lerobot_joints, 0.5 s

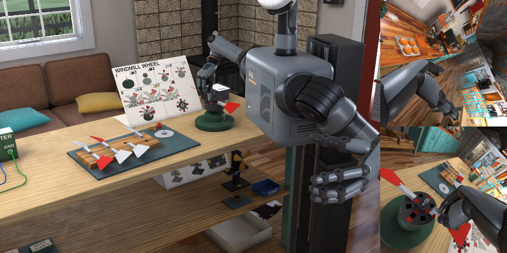R joints -43 51 71 77 99 -103 -81, 94 -719 150, 2 0 -100, 88 48 2, 6, tips 17 34 123, 24 58 124, 6 56 124, -13 42 56. L joints -44 17 83 124 -70 65 -117, 235 529 408, 89 -45 -1, -42 -84 34, 96, tips 17 13 122, 29 -106 123, 6 -107 125, -18 -107 121. Torso joints 679. Base. Camera 623 1163 772, -21 -90 -38, -97 24 -3
{"right_j1.pos": -43.3, "right_j2.pos": 51.1, "right_j3.pos": 70.9, "right_j4.pos": 76.7, "right_j5.pos": 98.7, "right_j6.pos": -102.7, "right_j7.pos": -80.7, "right_grip.pos": 7, "right_thumb_x.pos": 16.6, "right_thumb_y.pos": 34.1, "right_thumb_z.pos": 122.9, "right_index_x.pos": 24.5, "right_index_y.pos": 58.0, "right_index_z.pos": 124.2, "right_middle_x.pos": 5.6, "right_middle_y.pos": 55.9, "right_middle_z.pos": 124.4, "right_ring_x.pos": -13.5, "right_ring_y.pos": 42.0, "right_ring_z.pos": 56.3, "left_j1.pos": -43.7, "left_j2.pos": 16.9, "left_j3.pos": 82.6, "left_j4.pos": 124.1, "left_j5.pos": -70.4, "left_j6.pos": 64.5, "left_j7.pos": -116.9, "left_grip.pos": 100, "left_thumb_x.pos": 16.8, "left_thumb_y.pos": 12.6, "left_thumb_z.pos": 122.0, "left_index_x.pos": 29.1, "left_index_y.pos": -105.9, "left_index_z.pos": 123.5, "left_middle_x.pos": 5.6, "left_middle_y.pos": -106.9, "left_middle_z.pos": 124.6, "left_ring_x.pos": -18.0, "left_ring_y.pos": -107.0, "left_ring_z.pos": 121.0, "t1.pos": 678.6, "forward.pos": 0.0, "left.pos": 0.0, "turn_left.pos": 0.0}

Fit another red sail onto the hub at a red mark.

{"right_j1.pos": -42.9, "right_j2.pos": 50.4, "right_j3.pos": 69.4, "right_j4.pos": 76.1, "right_j5.pos": 98.2, "right_j6.pos": -101.4, "right_j7.pos": -82.0, "right_grip.pos": 0, "right_thumb_x.pos": 19.5, "right_thumb_y.pos": 56.0, "right_thumb_z.pos": 114.5, "right_index_x.pos": 23.5, "right_index_y.pos": 47.5, "right_index_z.pos": 120.3, "right_middle_x.pos": 5.6, "right_middle_y.pos": 45.1, "right_middle_z.pos": 118.6, "right_ring_x.pos": -13.4, "right_ring_y.pos": 42.1, "right_ring_z.pos": 56.2, "left_j1.pos": -43.7, "left_j2.pos": 17.0, "left_j3.pos": 82.6, "left_j4.pos": 124.1, "left_j5.pos": -70.4, "left_j6.pos": 64.5, "left_j7.pos": -116.8, "left_grip.pos": 100, "left_thumb_x.pos": 16.8, "left_thumb_y.pos": 12.6, "left_thumb_z.pos": 122.0, "left_index_x.pos": 29.1, "left_index_y.pos": -105.9, "left_index_z.pos": 123.5, "left_middle_x.pos": 5.6, "left_middle_y.pos": -106.9, "left_middle_z.pos": 124.6, "left_ring_x.pos": -18.0, "left_ring_y.pos": -107.0, "left_ring_z.pos": 121.0, "t1.pos": 677.9, "forward.pos": 0.0, "left.pos": 0.0, "turn_left.pos": 0.0}
